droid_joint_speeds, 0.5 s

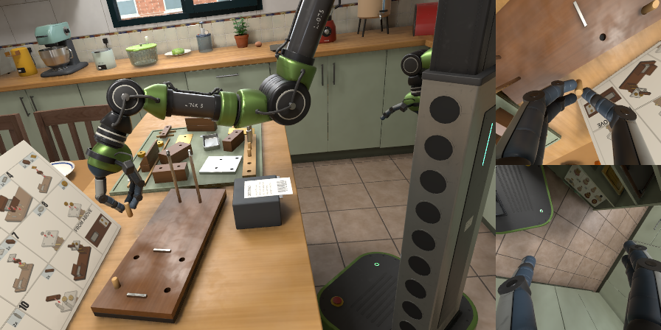R joints 3 -53 126 0 -88 0, 151 -223 856, 42 -2 -91, 91 -4 42, 126, tips 0 -75 146, 12 74 147, -12 74 147. L joints 65 17 90 -19 -72 -151, 283 729 973, 0 -1 -100, -6 100 -1, 6, tips 0 13 145, 12 -11 147, -12 -9 146. Torso joints 738. Base. Camera -422 892 1386, 71 -52 -47, -63 -76 -11

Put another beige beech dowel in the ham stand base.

[0.01, 0.00, 0.00, 0.00, 0.00, -0.01, 0.00, 0.000, 0.000, 0.000, 0.000, 0.000, 0.000, 0.000, 0.000, 0.000, 0.20, 0.01, -0.18, 0.02, 0.18, 0.00, 1.00, 0.000, -0.009, -0.004, 0.000, 0.008, -0.002, 0.000, 0.006, -0.002, 0.000, 0.000, 0.000, 0.000]
